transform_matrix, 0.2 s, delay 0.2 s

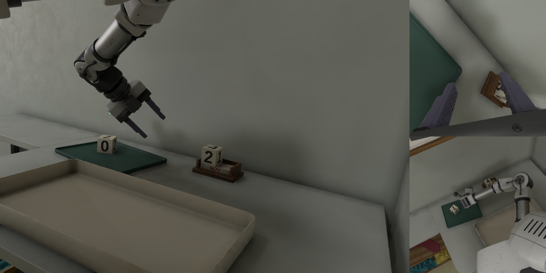R 809 121 114, 69 -25 -68, 61 -30 73, 61. Base. Camera 203 -515 299, 78 58 -23, 61 -79 10
matrix: 0.391 0.614 0.686 0.809 0.919 -0.304 -0.251 0.121 0.055 0.728 -0.683 0.114; gripper: 0.061
base: 0.000 0.000 0.000

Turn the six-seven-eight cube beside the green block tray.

matrix: 0.137 0.785 0.605 0.780 0.883 0.180 -0.433 0.207 -0.449 0.593 -0.668 0.100
